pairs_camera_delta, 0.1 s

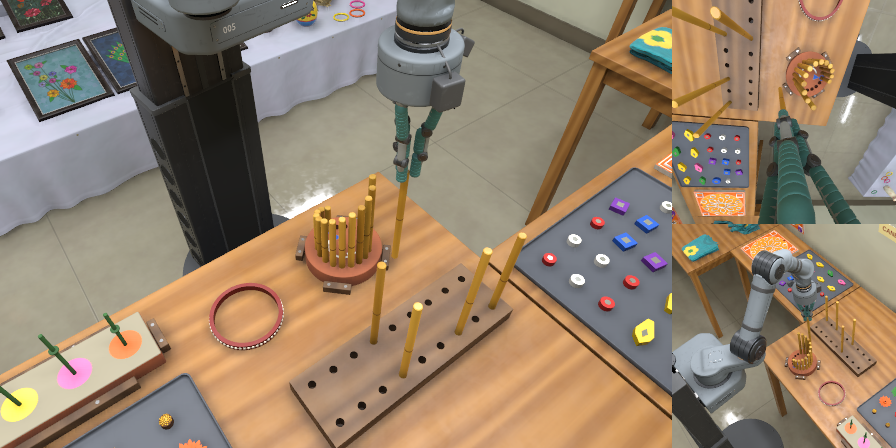R 102 -81 723, 1 67 74, -100 -3 5, 11. Base. Camera 752, -1 -66 -75

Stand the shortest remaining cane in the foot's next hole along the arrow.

position x=-11 y=-33 z=+32 rotation rx=+0.6 ry=-0.2 rz=+0.2 grip=-4 | base forward=+0 left=+0 turn_left=+0.0
